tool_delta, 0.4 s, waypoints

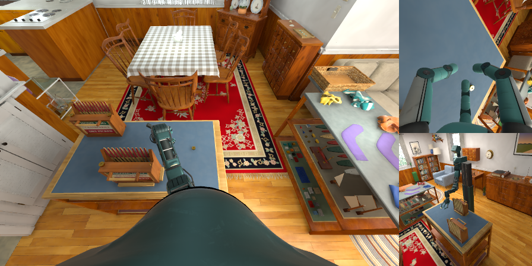R -184 713 494, 25 80 54, 92 -37 13, 35, tips 0 -26 152, 22 13 152, -22 13 153. Base. Camera 1692, 0 81 59, 100 0 0

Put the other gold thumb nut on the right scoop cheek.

R469550518500470553501t500500500i500500500m500500500 B501500500
